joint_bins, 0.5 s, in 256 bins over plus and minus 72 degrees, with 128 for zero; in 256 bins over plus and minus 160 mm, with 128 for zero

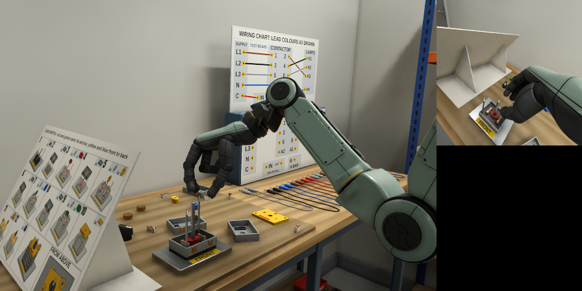R joints -13 11 117 32 -92 -9, 531 257 164, -12 32 -94, 77 63 11, 27, tips 20 33 149, 31 79 150, 8 79 150, -13 49 79. Torso joints 707. Base. Camera -166 519 399, 90 -38 -19, -39 -92 2

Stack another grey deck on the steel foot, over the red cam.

140 140 111 139 112 91 119 128 116 129 128 140 128 128 140 128 128 128 128 128 128 128 128
